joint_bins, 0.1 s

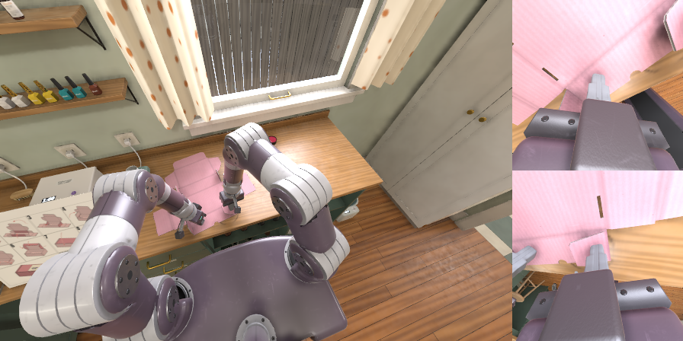R joints -22 35 42 88 35 16 -22, 381 -18 28, -3 15 -99, 18 -97 -16, 0. L joints -6 13 77 76 34 14 -66, 359 127 16, 3 -14 -99, -64 -77 9, 0. Torso joints 807. Base. Camera 10 -22 813, 55 -18 -81, -31 -95 0

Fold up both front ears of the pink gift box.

128 130 129 125 130 127 126 0 128 128 128 128 128 128 128 1 128 128 128 128
